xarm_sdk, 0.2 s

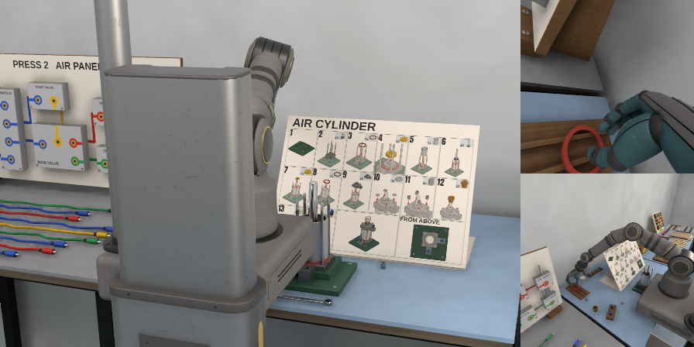R 609 219 854, 0 0 -100, 78 63 0, 24, tips 13 23 104, 17 56 105, 4 63 105. Base. Camera -1120 -491 1414, 90 34 -27, 35 -94 -2
arm.set_servo_cartesian([609.1, 219.2, 853.9, -179.9, -0.1, 129.2])
arm.set_gripper_position(256)
arm.move_thumb(12.9, 22.5, 104.4)
arm.move_index(17.3, 55.9, 105.1)
arm.move_middle(3.7, 62.9, 104.9)
base.move(0.0, 0.0, 0.0)

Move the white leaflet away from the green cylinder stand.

arm.set_servo_cartesian([609.0, 219.2, 853.9, -179.9, -0.1, 129.2])
arm.set_gripper_position(184)
arm.move_thumb(12.9, 25.8, 104.4)
arm.move_index(17.3, 51.9, 105.1)
arm.move_middle(3.7, 59.7, 104.9)
base.move(0.3, 0.1, 0.0)
